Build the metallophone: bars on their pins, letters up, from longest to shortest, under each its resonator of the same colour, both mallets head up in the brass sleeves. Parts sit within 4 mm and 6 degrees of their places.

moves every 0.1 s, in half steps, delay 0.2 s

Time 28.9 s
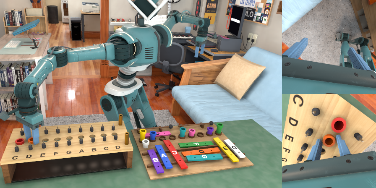C524 R399651450499600499416500554039e405585525 L604608660499600500449499414110e562553722

hold
R503474503e497496508
R513448505e495490513
R542442517
R571452529500502500504
R589466536
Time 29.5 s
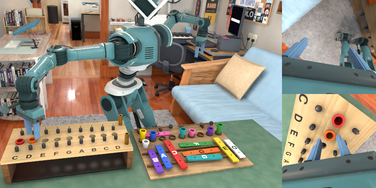C524 R404642452499600499416500554039e404582528 L604608660499600500449499414110e563552722

R595480540
R597490539e494502516
R599494538
R599494538
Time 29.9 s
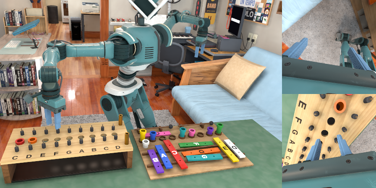C524 R424637460499600499416500555043e402580533 L604608660499600500449499414110e563553722

R599494538
R600496540e506504482
R600496540
R599496538
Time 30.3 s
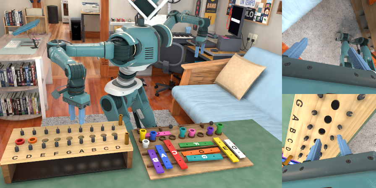C524 R446635469499600499416500555043e403579532 L604608660499600500449499414110e562553722

R599494538
R599494538e522504449
R597496539e530510442
R597498539
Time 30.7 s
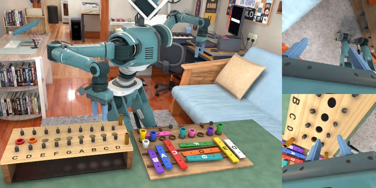C524 R468634478499600499416500555043e407579522 L604608660499600500449499414110e562553722

R597498539501500497500
R599498538
R595504536
R583530532
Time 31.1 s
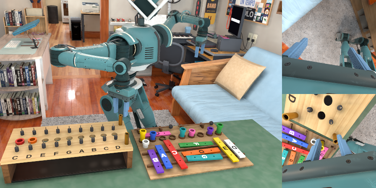C524 R490634487500600499416500555043e417579507 L604608660499600500449499414110e563553722

R571558529
R558570523
R544568516
R531556511
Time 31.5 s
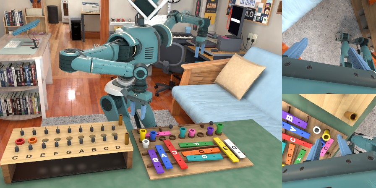C524 R506645494500600499416500555043e431579493 L604608660499600500449499414110e562553722

R518542506
R508524503
hold
hold
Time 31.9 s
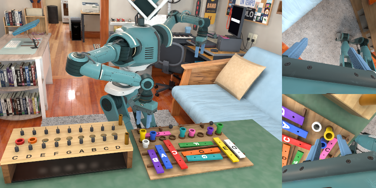C524 R511654495500600499416500555043e438581489 L604608660499600500449499414110e563553722

hold
hold
hold
R499500498
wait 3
R501510502
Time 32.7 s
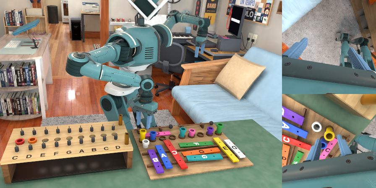C524 R510654495500600499416500555043e437581489 L604608660499600500449499414110e563553722

R502522504503500501500
R503530501
R500532500
R500526500
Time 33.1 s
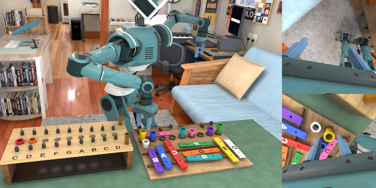C524 R511658496500600501416499555043e439581489 L604608660499600500449499414110e563553722

R500518500
R500510500
hold
hold
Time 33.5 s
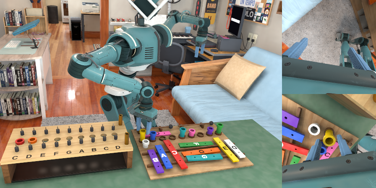C524 R511663496500600501416499555043e440582488 L604608660499600500449499414110e562553722

R500500500500498500481
hold
hold
hold
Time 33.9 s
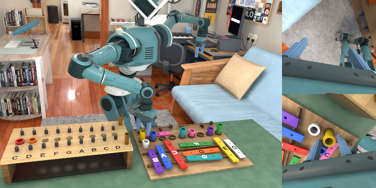C524 R511663496500600501416499554034e440582488 L604608660499600500449499414110e563553722

hold
hold
hold
R500500500500500500504
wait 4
R500472500
R495442498
R479420492
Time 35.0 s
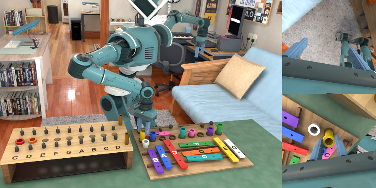C524 R511660495500600501416499554031e439582488 L604608660499600500449499414110e563553722

R461412486e443492535
R454408483e441496540
R453408481e448502537
R450410480
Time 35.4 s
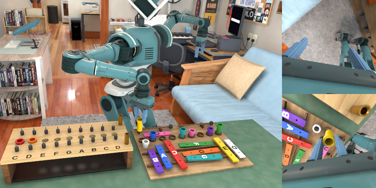C524 R504641493500600500416500554031e428580495 L604608660499600500449499414110e562554722

R445416478
R434436472
R421460466
R410482462
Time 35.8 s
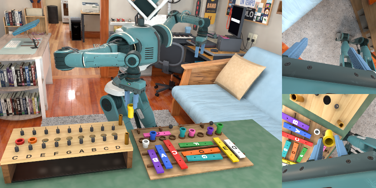C524 R491623487500600500416500554031e419580505 L604608660499600500449499414110e562553722

R404496458e453492568
R402504459
R402506459
R404508458
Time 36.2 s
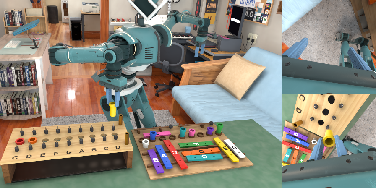C524 R470621478500600501416500554031e408579519 L604608660499600500449499414110e562553722

R404508458e480504541
R402506459e485508532
R402506459
R404508458
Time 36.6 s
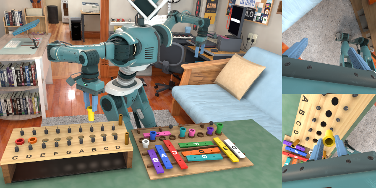C524 R449623469500600501416500554031e404580528 L604608660499600500449499414110e563553722

R404510458
R405512460e499504503
R407518459e500510496
R416528462
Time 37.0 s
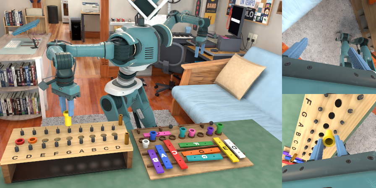C524 R427625460500600501416499554031e403580531 L604608660499600499449499414110e562553722

R432536468
R456538479
R477536488
R493522494
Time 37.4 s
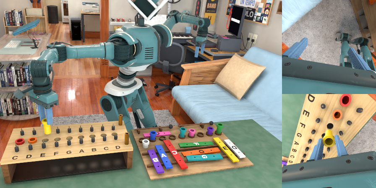C524 R412632453500600501416499554031e404581528 L604608660499600500449499414110e562553722

R499506498
hold
hold
hold
hold
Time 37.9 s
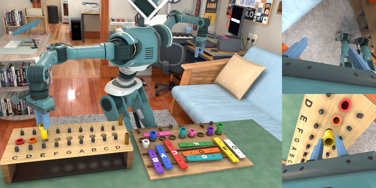C524 R410635453499600500416499554031e404582528 L604608660499600500449499414110e562553722

R502508499498502501500
R503516501
R501516502
R500512500
R500512500
